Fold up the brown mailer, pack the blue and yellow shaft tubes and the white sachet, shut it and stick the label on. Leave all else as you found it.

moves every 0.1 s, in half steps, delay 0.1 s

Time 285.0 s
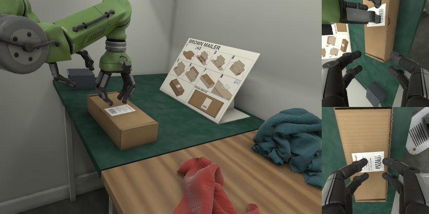C523 R473569417500600500417500445030t519477646i518523646m482523647r482477647e438521350 L443554430556574537438567459059t518538647i518462646m482462647r482538647e342516367

hold
R516486491500502498500t500494500i500506500m500506500r500494500
R547466478502504496500t500488500i500512500m500512500r500489500
R571450469506506494500t500486500i500515500m500514500r500486500
R579444465506508492500i500511500
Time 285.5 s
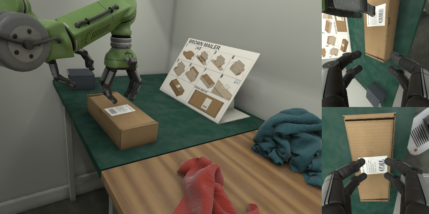C523 R480564414502600502416503446045t519469646i518530646m482530647r482470647e439519350 L443554430556574537438567459059t518538647i518462646m482462647r482538647e342516367

R579444465504508492500
R579444465504508492500
R561456474504506492500
R528478487
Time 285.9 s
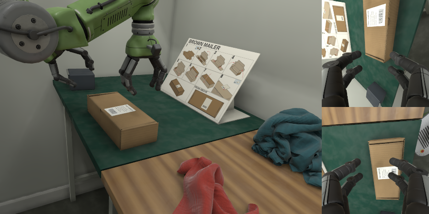C523 R497552407507600506413509452060t519462646i518538646m482537647r482462647e444515349 L443554430556574537438567459059t518538646i518462646m482462647r482538647e342516367

hold
hold
hold
hold
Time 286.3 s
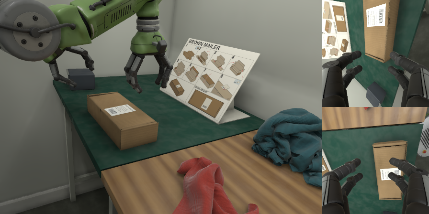C523 R499551407509599506413511452060t519462646i518538646m482537647r482462647e445514349 L443554430556574537438567459059t518538647i518462646m482462647r482538647e342516367

R498498498
hold
R496498498
hold
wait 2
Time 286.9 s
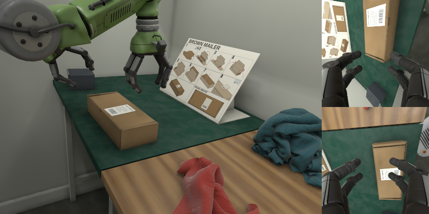C523 R499551407509599506413511452060t519462646i518538646m482537647r482462647e445514348 L443554430556574537438567459059t518538647i518462646m482462647r482538647e342516367

hold
hold
hold
hold
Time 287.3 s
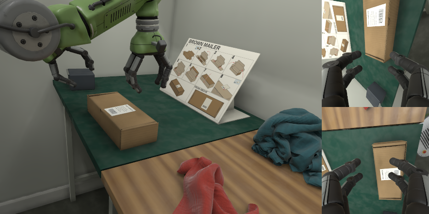C523 R499551407509599506413511452060t519462646i518538646m482537647r482462647e445514348 L443554430556574537438567459059t518538647i518462646m482462647r482538647e342516367

hold
hold
hold
hold
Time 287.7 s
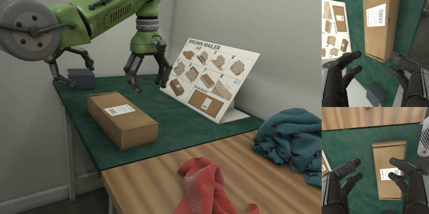C523 R499551407509599506413511452060t519462646i518538646m482537647r482462647e445514348 L443554430556574537438567459059t518538647i518462646m482462647r482538647e342516367

done
